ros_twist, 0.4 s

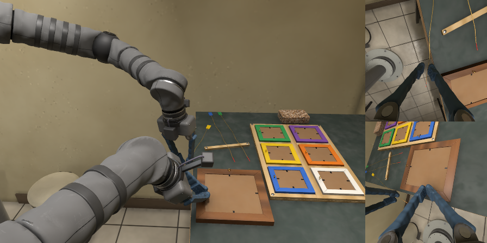R 633 -69 33, 51 39 -76, 24 -92 -32, 0. L 601 84 7, 15 -1 -99, 85 -52 13, 10. Camera 560 -569 538, 5 86 -51, 100 -6 -1

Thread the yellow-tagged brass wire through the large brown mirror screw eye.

right_twist: {linear: {x: 0.000, y: 0.000, z: 0.000}, angular: {x: 0.00, y: 0.00, z: 0.00}}
right_gripper: {position: 0.000}
left_twist: {linear: {x: 0.003, y: -0.007, z: -0.017}, angular: {x: -0.06, y: -0.34, z: 0.00}}
left_gripper: {position: 0.010}
